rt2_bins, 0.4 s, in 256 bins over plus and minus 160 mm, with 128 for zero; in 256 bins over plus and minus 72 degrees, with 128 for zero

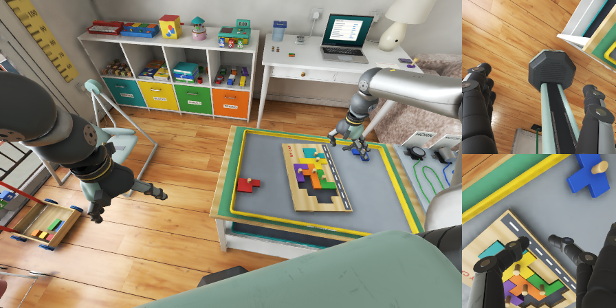R 518 -605 80, -1 -12 -99, -76 -65 9, 26, tips 0 -23 145, 23 100 132, 0 21 146, -23 102 130. L 373 173 256, 0 0 -100, 0 -100 0, 126, tips 0 76 145, 23 -74 147, 0 -74 147, -23 -74 147. Base. Camera 128 -20 695, 60 -15 -79, -25 -97 0

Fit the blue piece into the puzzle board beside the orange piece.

0 117 49 127 121 119 95 201 128 128 128 128 128 129 128 128 128 128 128 128 128 128 128 128 128 128 0 128 128 128 128 128 128 128 128 128 128 128 128 128 128 128
